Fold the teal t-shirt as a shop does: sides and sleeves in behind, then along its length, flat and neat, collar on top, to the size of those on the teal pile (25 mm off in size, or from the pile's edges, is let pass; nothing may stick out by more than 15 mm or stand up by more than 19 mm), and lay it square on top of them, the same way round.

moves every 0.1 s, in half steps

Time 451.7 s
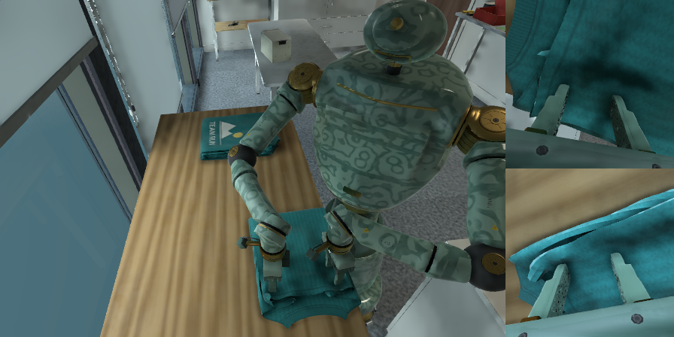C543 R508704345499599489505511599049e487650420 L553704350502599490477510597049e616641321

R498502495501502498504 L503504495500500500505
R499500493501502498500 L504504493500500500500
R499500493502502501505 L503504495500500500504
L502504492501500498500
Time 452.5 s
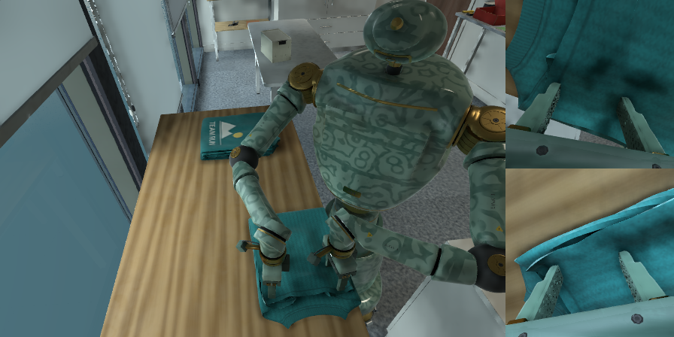C543 R508704342499600491508509599067e489649417 L554704348502600492477508597067e618641321

R500502496500500500500 L503504495500500500500
hold
R501500498500500500500 L502504497498500499497
L501504498498500499509
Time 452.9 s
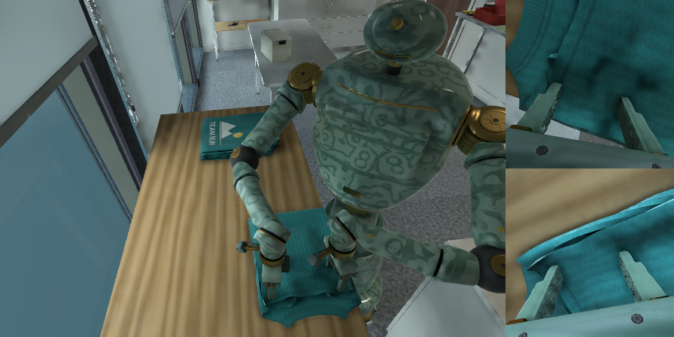C543 R508704342499600492508508599067e489649416 L554704347501600493477507597065e618641321

hold
hold
L501504498
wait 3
R497500496500504500504 L502504497500498500505
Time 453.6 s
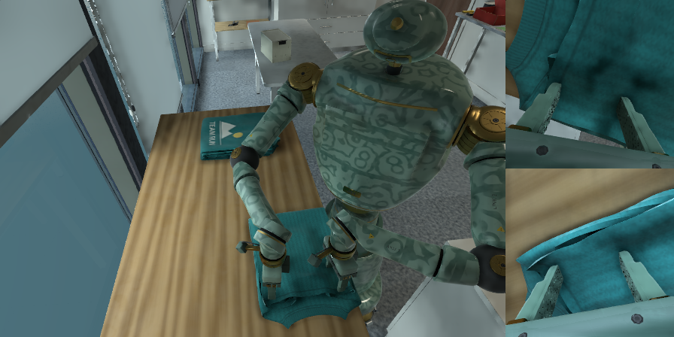C543 R508704342499600492508508599068e489649416 L554704347501600493477507597067e618641320

R497500494500506500508 L503504495500494500508
R497502494501506498500 L505504496500494500500
R497502496501506498504 L505504496500494500505
R497500496502506501500 L506504494500494500500
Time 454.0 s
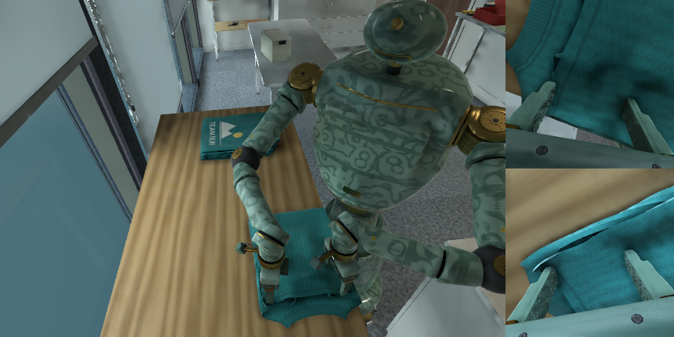C543 R507704341500600494513506599079e490648414 L555704346501600494473506596079e620641320

R497500496502506501504 L506504494500494500504
R497502494500506500500 L506504494500494500500
R496502495500506500504 L505504496501494498504
R497500496500508500500 L505504496501494498500
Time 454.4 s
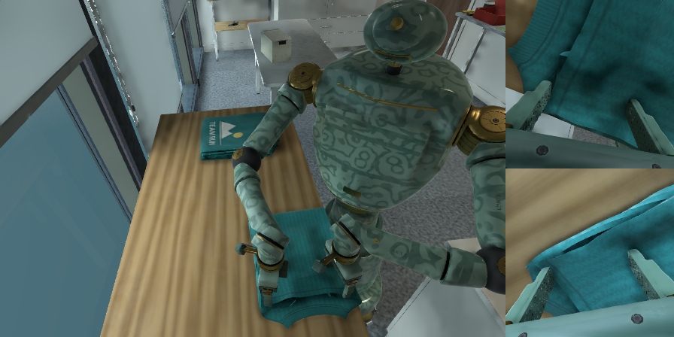C543 R506704340499600495517505598087e491648413 L555704346501600496470504595087e621641320

R497502496502508501504 L505504496500494500504
R496502495502506501500 L506504494498494499500
R497502496500506500500 L505504496498494499500
hold
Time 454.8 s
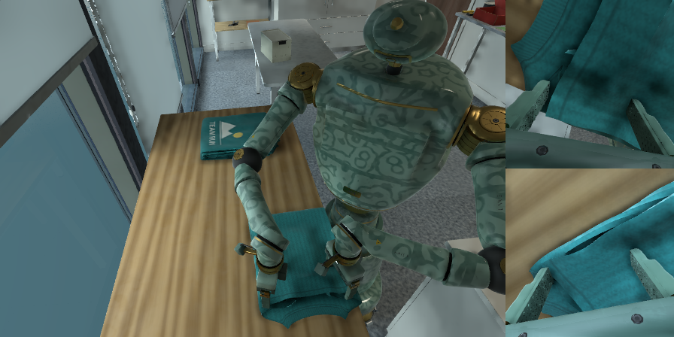C543 R506705339499600496522504597091e492647412 L556704345501600497466504594091e622641319

hold
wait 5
R500494500 L502496497
R500484500500500500505 L502488497498500499505
R498472499 L501476498
